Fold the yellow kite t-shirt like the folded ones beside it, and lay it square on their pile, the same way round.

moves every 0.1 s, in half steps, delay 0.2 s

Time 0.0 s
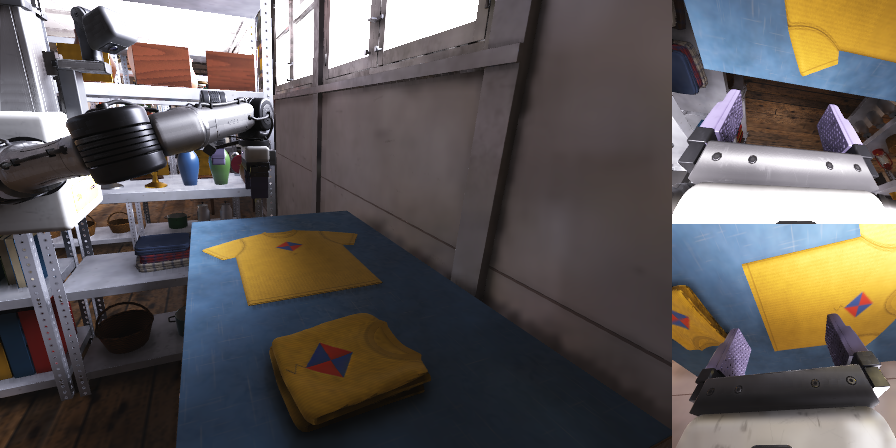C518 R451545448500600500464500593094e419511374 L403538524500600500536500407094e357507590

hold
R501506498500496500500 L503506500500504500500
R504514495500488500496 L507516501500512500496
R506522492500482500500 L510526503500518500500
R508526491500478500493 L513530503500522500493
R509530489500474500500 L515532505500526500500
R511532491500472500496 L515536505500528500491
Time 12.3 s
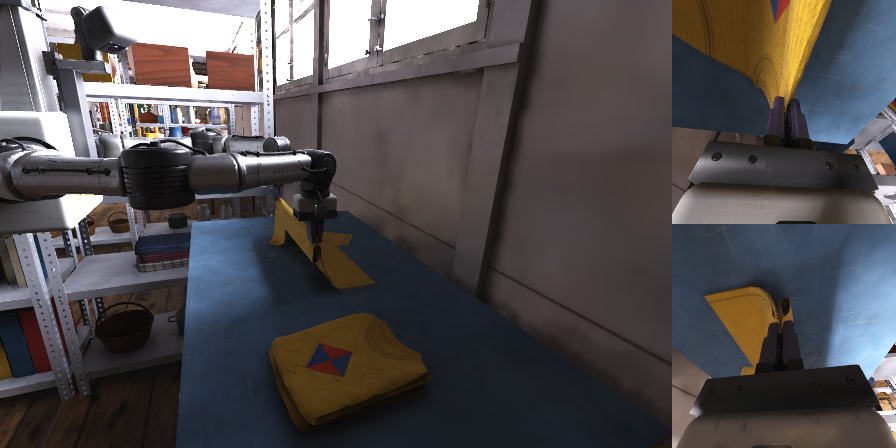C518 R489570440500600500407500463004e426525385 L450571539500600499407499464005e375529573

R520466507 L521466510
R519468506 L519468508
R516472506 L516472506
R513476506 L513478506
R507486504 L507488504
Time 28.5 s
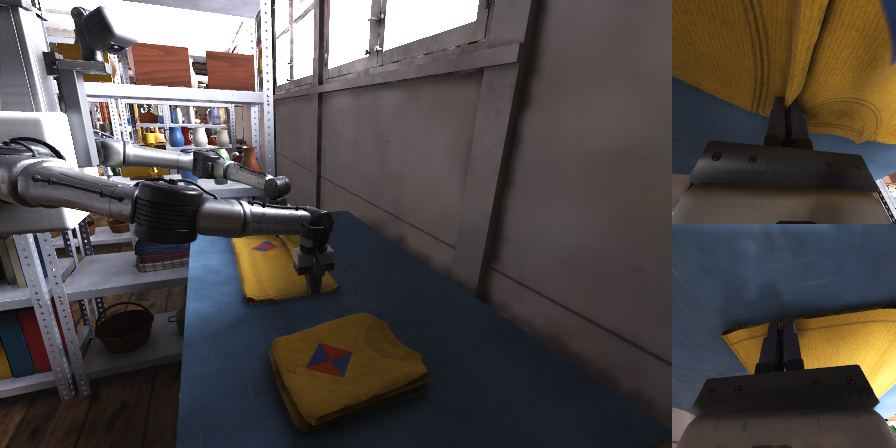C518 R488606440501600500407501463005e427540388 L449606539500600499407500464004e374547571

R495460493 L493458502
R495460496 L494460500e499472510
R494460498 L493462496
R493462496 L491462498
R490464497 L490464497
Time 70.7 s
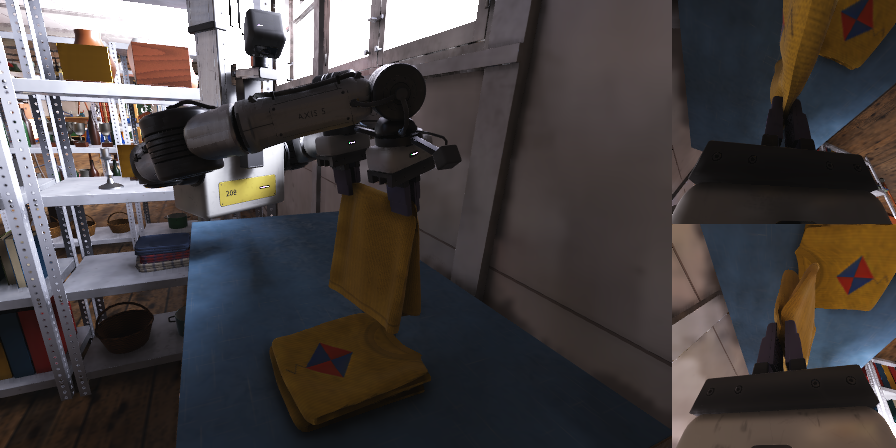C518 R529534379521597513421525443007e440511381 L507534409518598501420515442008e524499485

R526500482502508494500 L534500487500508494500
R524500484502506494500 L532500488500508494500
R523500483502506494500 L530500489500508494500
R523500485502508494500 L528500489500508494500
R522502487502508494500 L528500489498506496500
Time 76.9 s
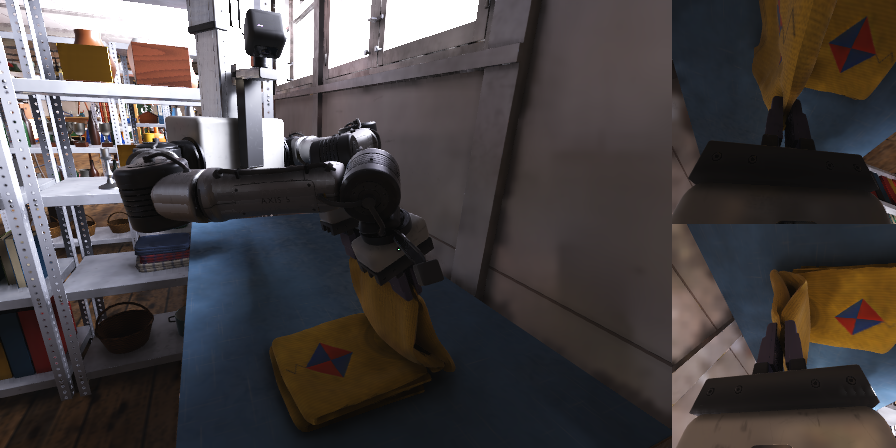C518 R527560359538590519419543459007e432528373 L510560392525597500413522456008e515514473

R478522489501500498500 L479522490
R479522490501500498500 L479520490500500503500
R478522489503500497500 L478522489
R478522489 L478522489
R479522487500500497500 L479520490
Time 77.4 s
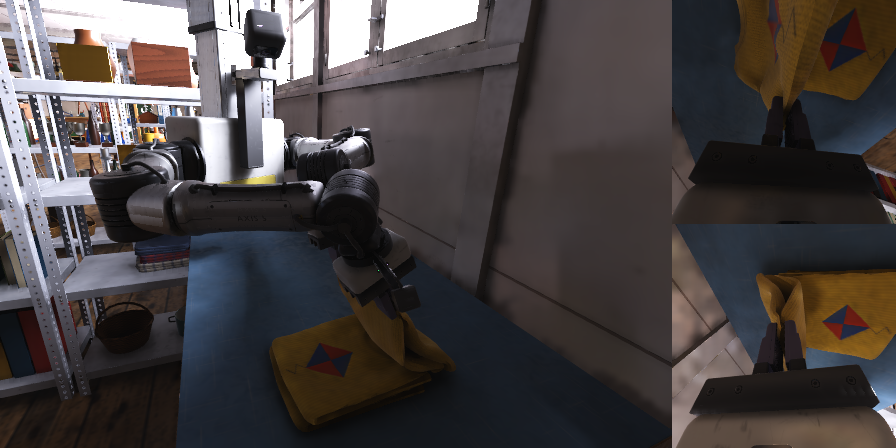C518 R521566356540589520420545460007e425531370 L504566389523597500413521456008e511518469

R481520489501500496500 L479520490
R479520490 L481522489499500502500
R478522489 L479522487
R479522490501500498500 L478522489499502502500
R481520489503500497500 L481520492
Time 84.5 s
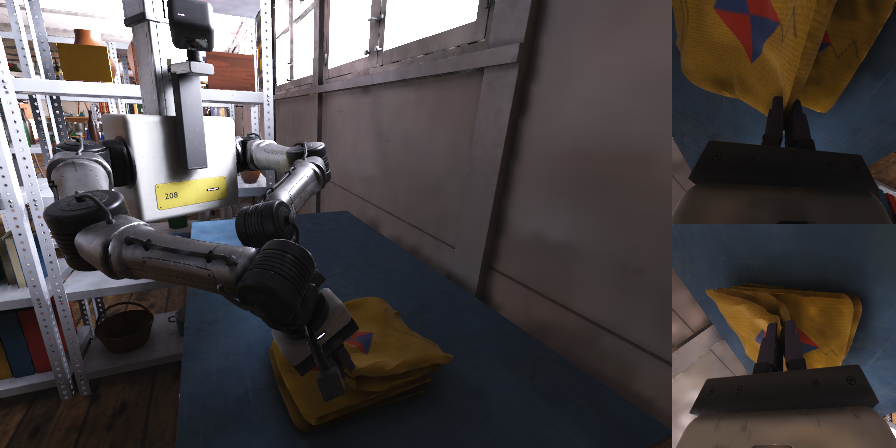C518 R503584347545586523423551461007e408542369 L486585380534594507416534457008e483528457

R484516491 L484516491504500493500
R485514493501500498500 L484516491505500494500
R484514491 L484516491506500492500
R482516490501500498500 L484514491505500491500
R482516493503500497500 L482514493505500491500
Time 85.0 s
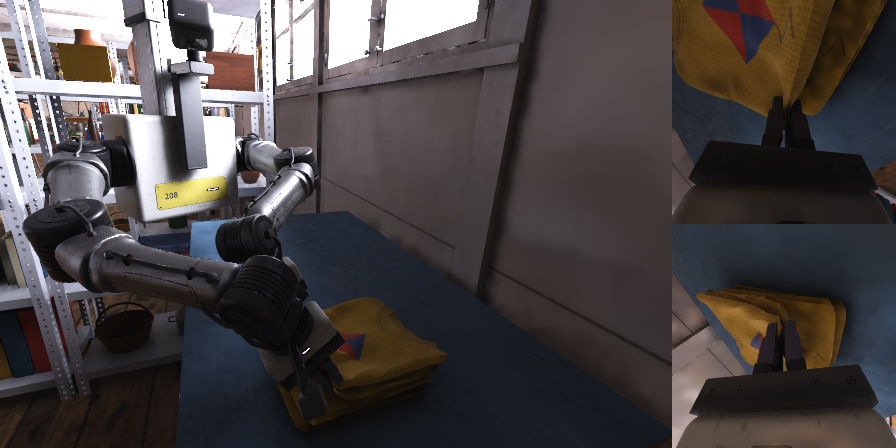C518 R499588345547585524424553462007e402545366 L482589378540591512419541458007e476531452

R485514493 L485512493505500491500
R491508495 L491508495
hold
hold
L500500500
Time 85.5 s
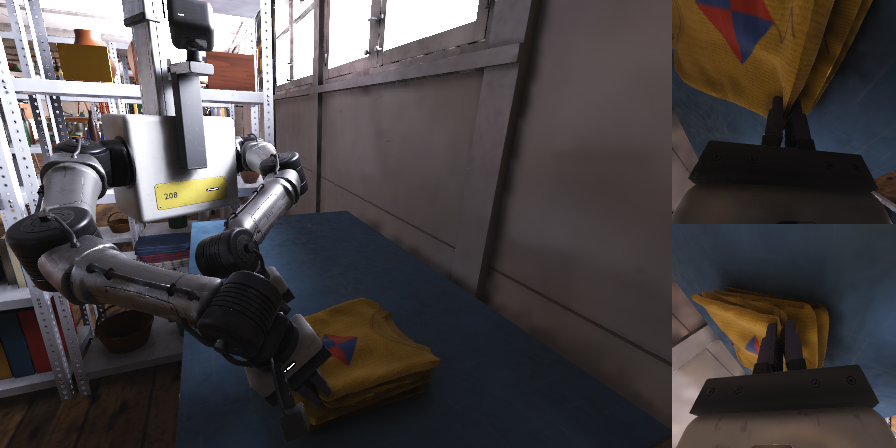C518 R495592343548584525425554462007e398548364 L479592376545588515422547460007e468534449

hold
hold
hold
R497502497500500497500 L497502500
R493504496 L494504498500500503500
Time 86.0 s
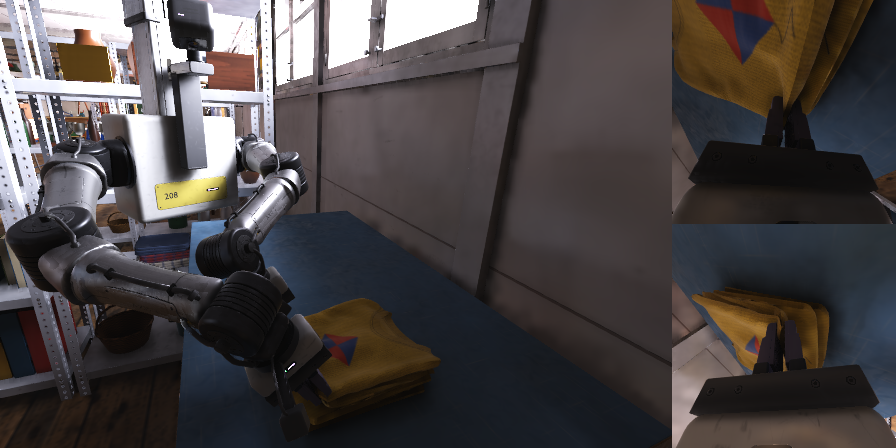C518 R496592343548584525425554462007e398548364 L479592376545588515422547460007e468534449

R491504495501500498500 L491504495499500504500
R491504495503500497500 L491504495
R493504496 L491506495497500503500
R491504498503500497500 L493506496
R494502498501500498500 L494504498
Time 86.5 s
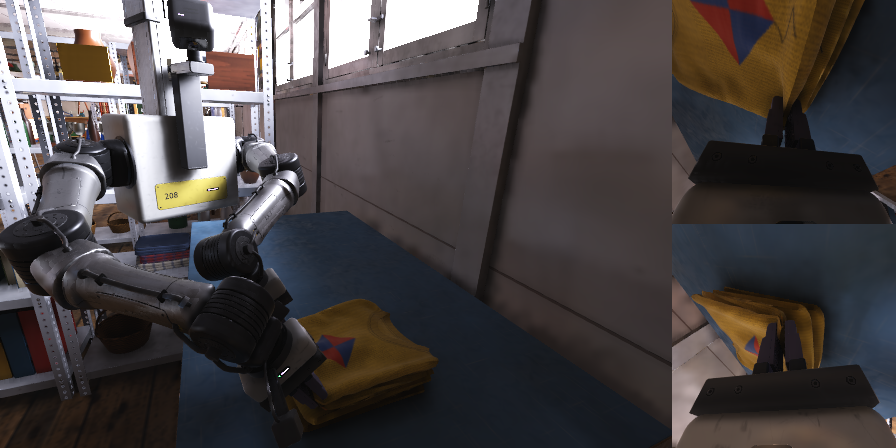C518 R494593342551582525426557463007e396549363 L477592376544589514421546459008e468535448

hold
hold
hold
R500502500500500500505 L499500502500500500504
R500500500
hold
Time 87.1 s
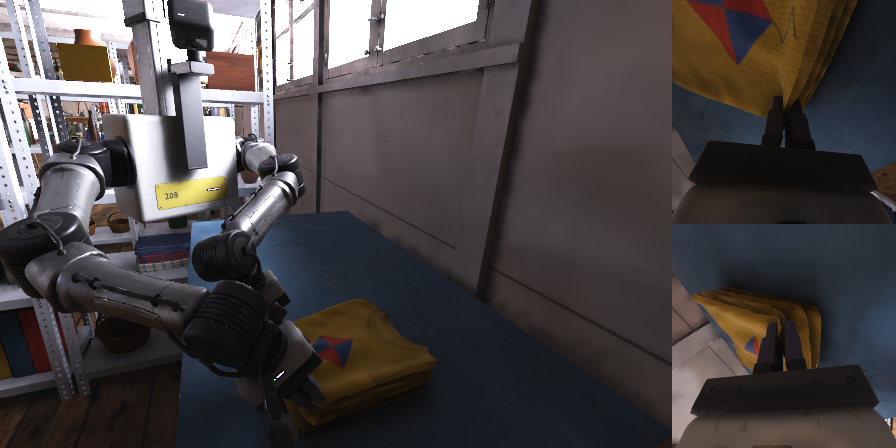C518 R493593342551582526427557463007e394550363 L477593375543589514420545459008e467535448

hold
hold
R500500500500500500497
hold
hold
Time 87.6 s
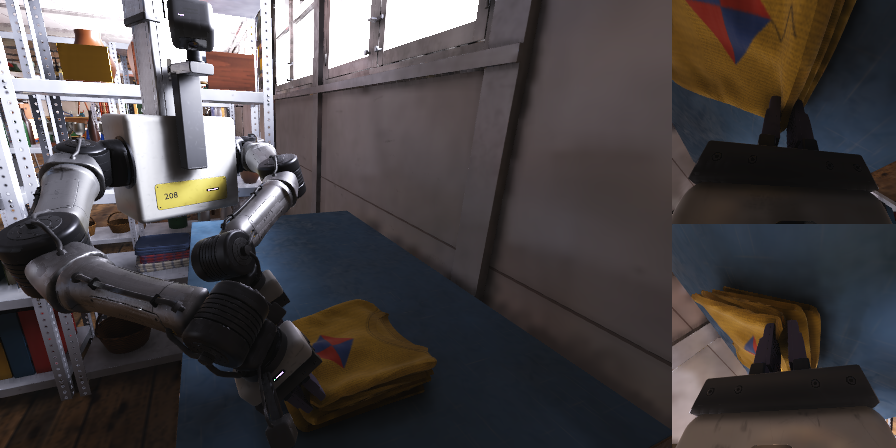C518 R493593342551582526427557463013e395550363 L476593375543589514420545459012e467535448

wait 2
R500498500500500500512 L501498498500500500510
L500496500
R498496499500500500520 L500496500500500500518
R498496499 L500496500
R497494500500500500524e497488495 L498494499500500503508
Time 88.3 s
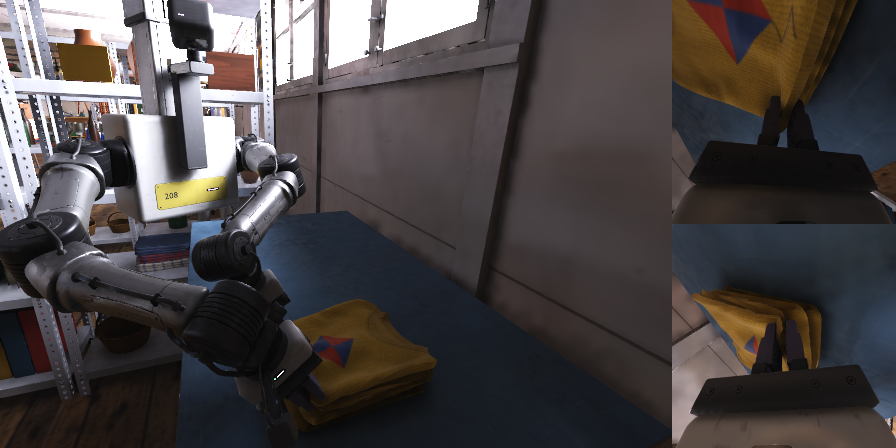C518 R493593342551582526427557463010e395550363 L476593375543589514420545459017e467535448

R496492499e494490495 L494494498499500504500
R495490496499500502512 L493490496496500505505
R493486496496500505500 L491486495495500506500
R490482497496500507505 L490482494496500507505
R487478494496500507500 L488478492497500510500
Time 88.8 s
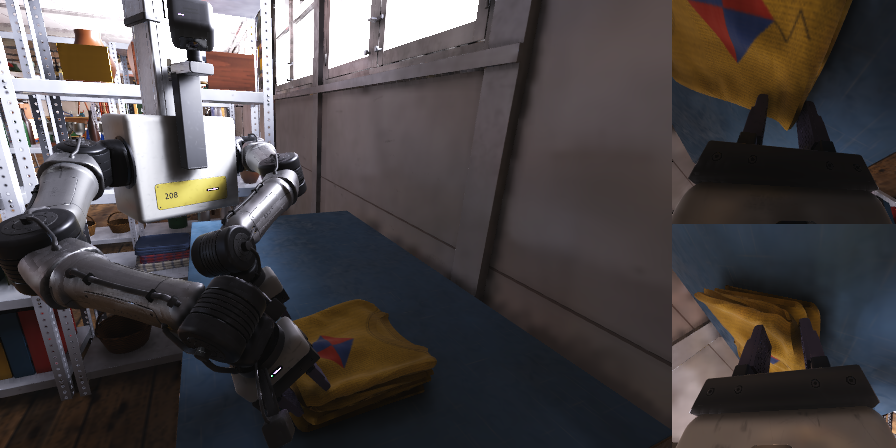C518 R492591341551582526427557463039e394548362 L475591375541590513419542459039e468534448

R487476491495500509505 L487474494494500513505e512480505
R490472494495500512500 L491474495494500513500
R494470498494500513506 L495470496494500513506
R497466500494500513500 L497466497494500513500
R500460500494500513507 L500458500492500512507
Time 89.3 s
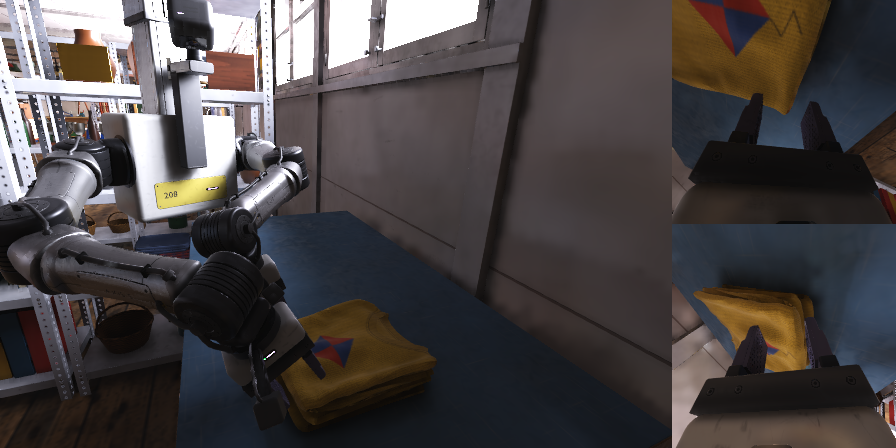C518 R489585340544587522422550461049e393543360 L472585373532594509416532457049e470530449

R504452501494500510500 L503454503494500510500
R506458502496500507500 L506460502496500507500
R503478503 L503478503
hold
hold
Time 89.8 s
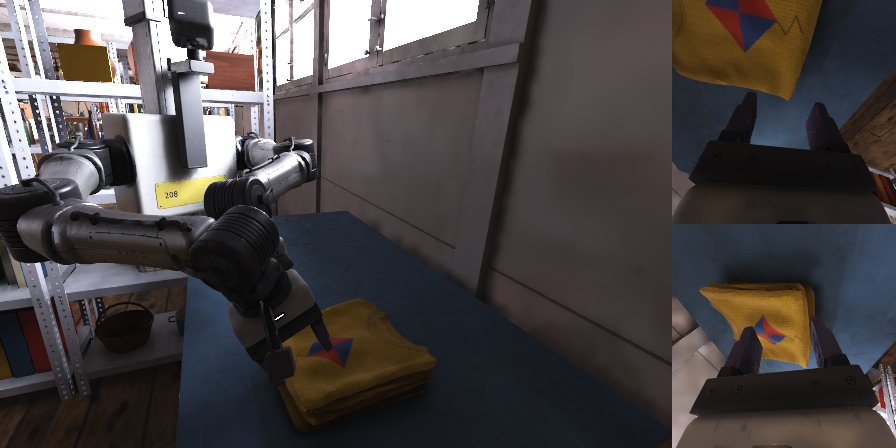C518 R489574340535592518418540459062e397535362 L473575373522597503413522456062e475525452

R500500500
R502492501500500500503 L503494503500500500503
R505480504 L505482510
R508468509500500500507 L509468518501500498506e518474516
R508458512e504476501 L512458523e523466519
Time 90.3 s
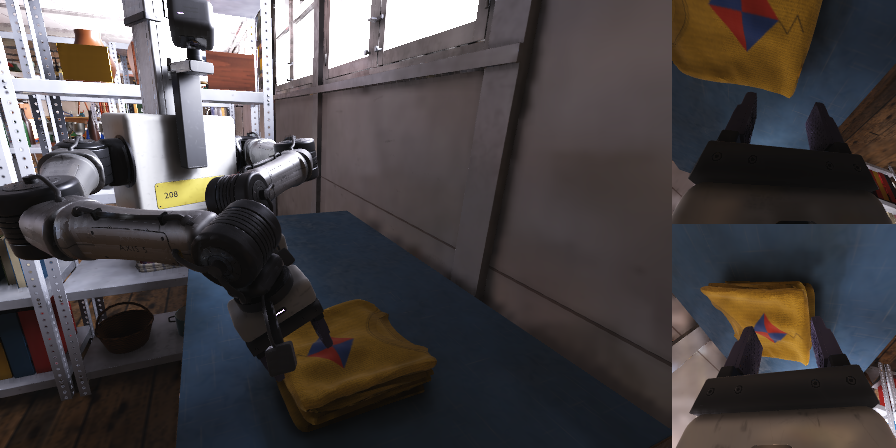C518 R489573340535592518418539459062e397535362 L473573374522597503413521456062e476524453

R510452513501500498511e504470501 L514450527503500500508e525464524
R510446513 L514446530
R510444516500500500505 L515444531503500500505
R511440518 L517440533
R511438518500500500505 L516438534501498498504
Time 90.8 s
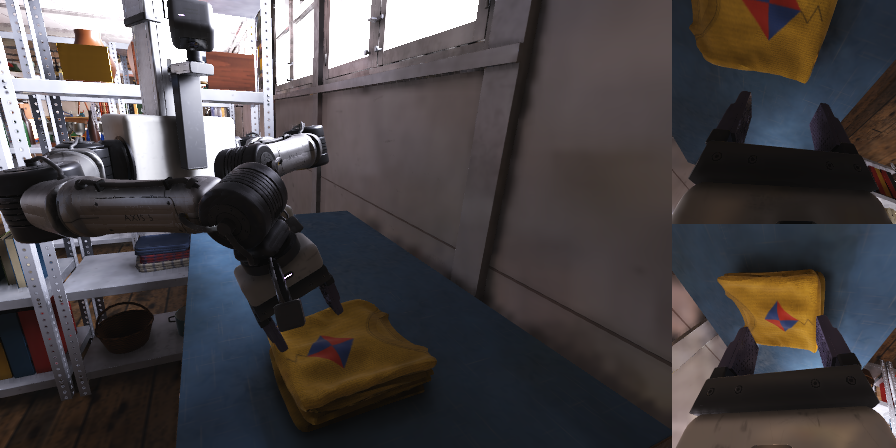C518 R492562343535592518418540459073e399529363 L476562380523597504413522456073e482516458

R511438518 L517438536503498500500
R511440518501500498505 L516440534503500500505
R513442516 L517442533e516462527
R511444515500500500504 L514444530503500500504e512462526
R511448515 L515448529
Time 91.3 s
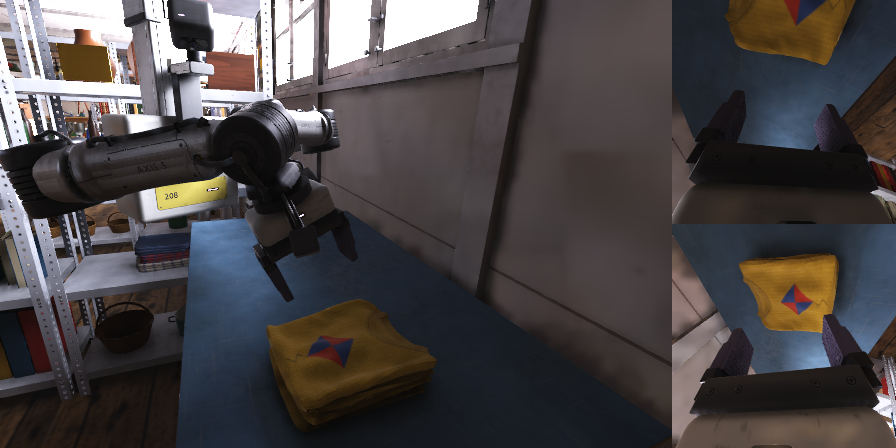C518 R495546348536592518418540459088e402521365 L480546389523597506413524456087e488507465

R510454513 L512454526
R507462511 L510462522e503464521
R503472508 L507472516e497462516
R502486504 L503486508
hold
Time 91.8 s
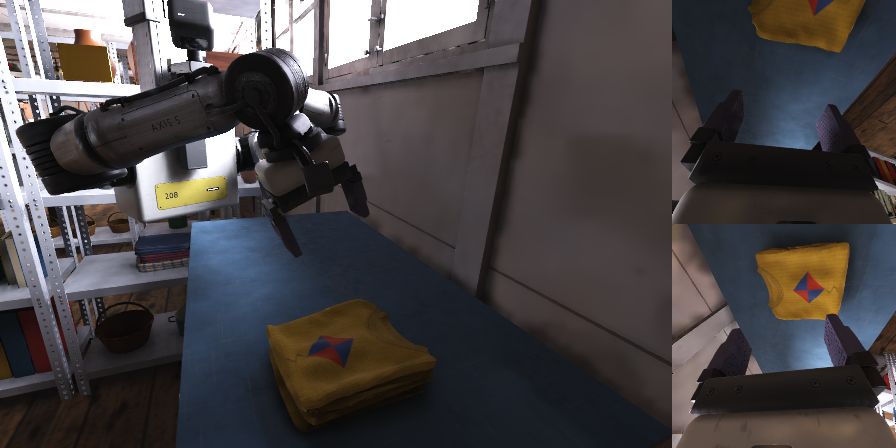C518 R497533352536592518418540459092e406513369 L483533396523597507413524456091e491498472

hold
hold
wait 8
L500498500
hold
hold
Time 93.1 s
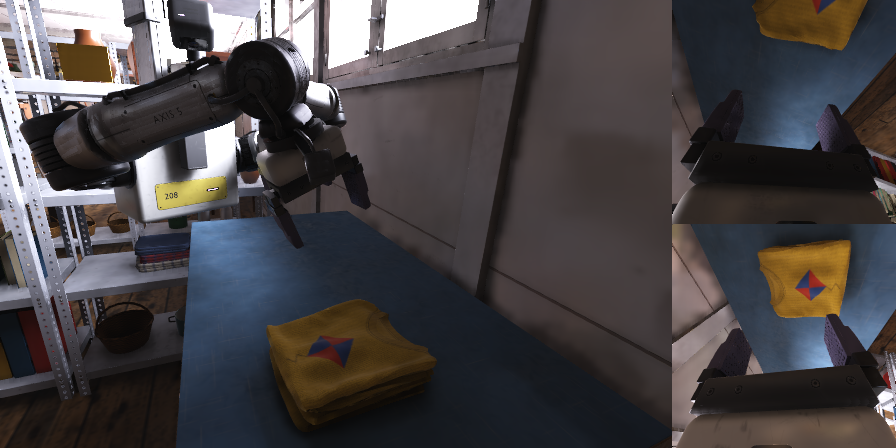C518 R497531352536592518418540459092e407513370 L484531397523597507413524456091e491496473

hold
hold
hold
hold
hold
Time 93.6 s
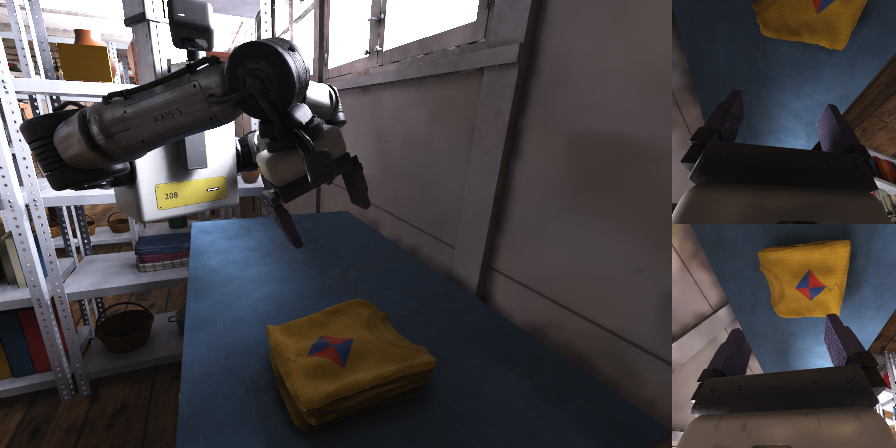C518 R497531352536592518418540459092e407513370 L484531397523597507413524456091e491496473

hold
hold
hold
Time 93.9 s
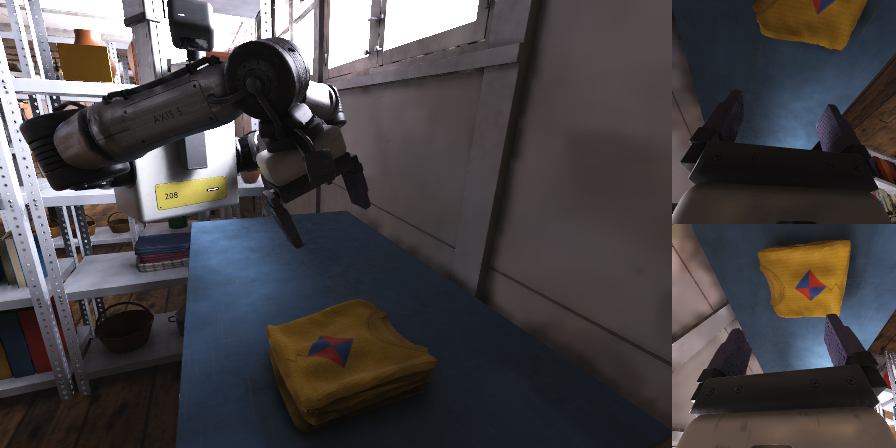C518 R497531352536592518418540459092e407513370 L484531397523597507413524456091e491496473

hold
hold
hold
hold
hold
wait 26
done
